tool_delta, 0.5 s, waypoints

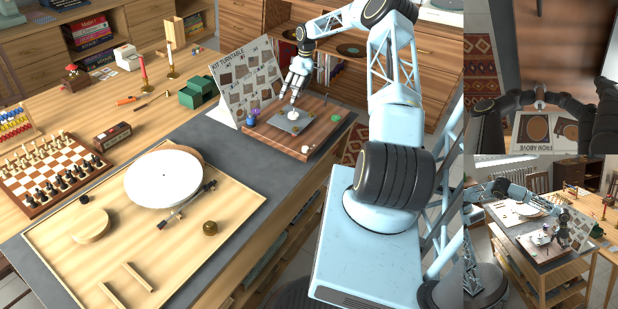R 313 810 1341, 0 100 -1, -67 0 -74, 11, tips 0 -20 157, 30 106 170, 0 15 159, -30 107 170. Base. Camera 1709, -1 67 74, 100 1 0

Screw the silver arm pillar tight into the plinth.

R499500499500500603489t500512494i500490506m500479488r500492505 B500500500
